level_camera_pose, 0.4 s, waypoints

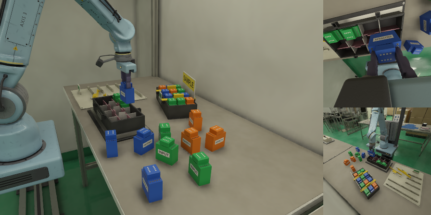R -147 253 891, 0 100 -1, 51 -1 -86, 35. Base. Camera 441, 0 38 93, 100 -1 0
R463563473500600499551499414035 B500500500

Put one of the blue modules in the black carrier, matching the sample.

R463567483500600500548499412027
